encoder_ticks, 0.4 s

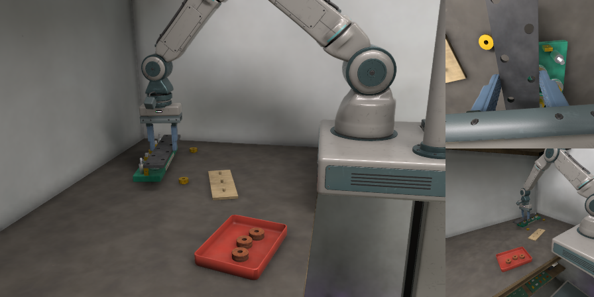R joints -3 43 0 97 0 40 -97, 602 30 898, 0 -1 -100, 98 18 0, 53. Torso joints 561. Base. Camera 169 1090 1252, 23 -92 -31, -97 -23 -3
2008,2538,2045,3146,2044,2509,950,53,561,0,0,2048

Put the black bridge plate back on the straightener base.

2126,2547,2046,3124,2042,2520,836,43,562,0,0,2048
